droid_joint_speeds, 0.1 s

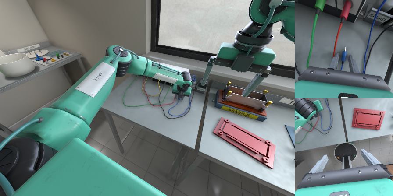R joints 110 24 -81 101 -68 103 -99, 499 -45 1207, 0 0 -100, 0 -100 0, 110. L joints 96 17 -119 73 84 -57 70, 758 110 876, 33 5 -94, 15 -99 0, 32. Torso joints 633. Camera 130 38 1428, 64 34 -69, 47 -89 0

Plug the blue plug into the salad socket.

[0.00, 0.00, 0.00, 0.00, 0.00, 0.00, 0.00, 0.00, 0.00, 0.00, 0.00, 0.00, 0.00, 0.00, 0.00, 0.98, 0.000]
